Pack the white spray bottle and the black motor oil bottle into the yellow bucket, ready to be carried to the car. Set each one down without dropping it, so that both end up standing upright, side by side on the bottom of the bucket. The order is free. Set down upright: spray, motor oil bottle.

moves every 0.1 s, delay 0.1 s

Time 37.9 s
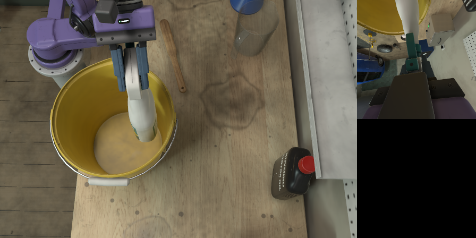C571 R481646313508569428599499510029e430625401

R493550503502503501500
R495550503502502501500
R496549503502502501500
R497545502
R498539502502501500500
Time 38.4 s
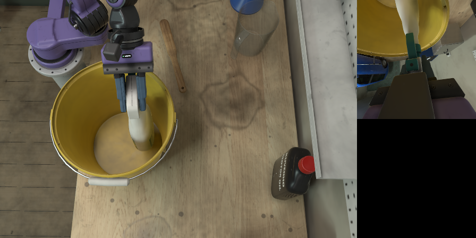C571 R478675314505569428600500507028e429625403

R499531502
R500523502
R500517501
R500512501
R500509501
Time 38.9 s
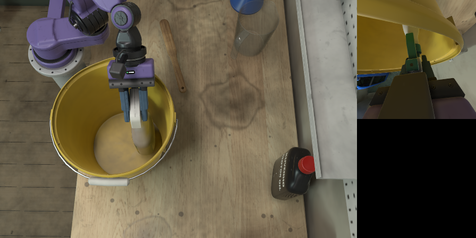C571 R478688314505570429600499506028e432624401

R500507501
R500503501
hold
hold
R500498501500500500500
hold
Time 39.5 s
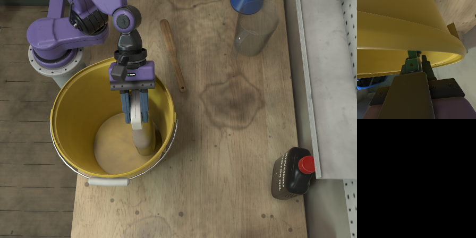C571 R478690314505570429600500506028e432624400

hold
hold
R500500499500500500526
hold
hold
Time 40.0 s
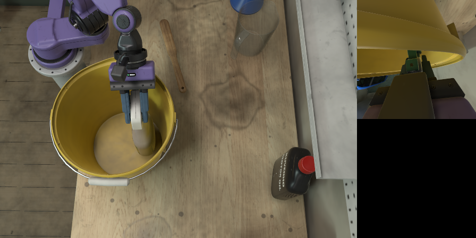C571 R478690314505570429600500506033e432624400

hold
hold
hold
hold
hold
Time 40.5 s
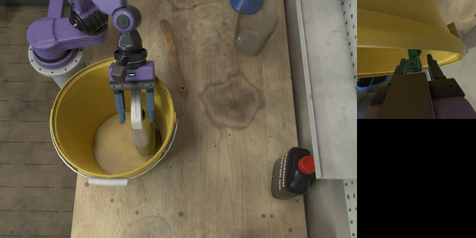C571 R478690314505570429600500506054e432624400

hold
R500494504
R500485508500501500500
R502475510501502497500
R506468510502505492500
R518466502505511482500
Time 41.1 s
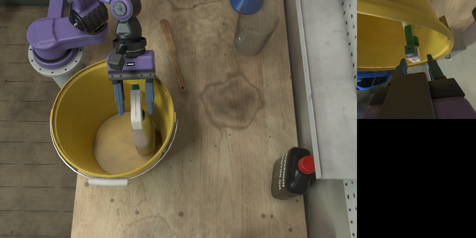C571 R479680318506571430600494502054e428625404

R530469494508516472513
R537477489510519468500
R541485487512520468526
R545493486514520468500
R547499487515520469532
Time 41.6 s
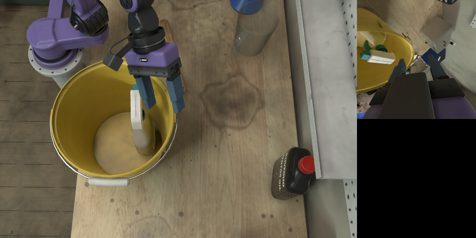C571 R500668313526576440574445462080e437623394

R547503487516520470500
R549505487518520470500
R550507487520520471500
R550509486521520473500
R551510487522519474500
